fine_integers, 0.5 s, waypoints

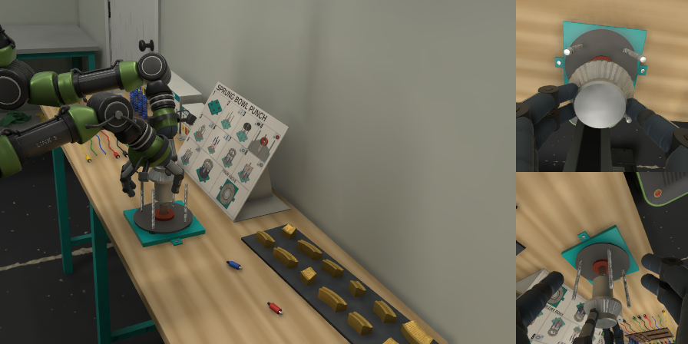R 411 -146 192, 17 29 -94, -91 42 -3, 80, tips 0 -49 145, 12 48 146, -12 48 146. L 486 -13 179, 0 -1 -100, 0 -100 1, 45, tips 0 30 145, 12 -32 146, -12 -32 146. Base. Camera 50 -1178 783, 47 76 -44, 87 -49 9
41090,-14580,19203,-15297,23752,2255,7996,0,-4891,14495,1151,4805,14637,-1151,4826,14642,48579,-1339,17853,31357,67,-49,4501,0,3047,14452,1152,-3174,14632,-1151,-3154,14633,0,0,0

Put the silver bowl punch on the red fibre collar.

41020,-14497,19265,-15301,23754,2244,8019,0,-4917,14494,1152,4835,14634,-1151,4793,14644,48550,-1327,16846,31363,65,-48,3036,0,221,13387,1151,-666,13925,-1152,-646,13920,4,-43,0
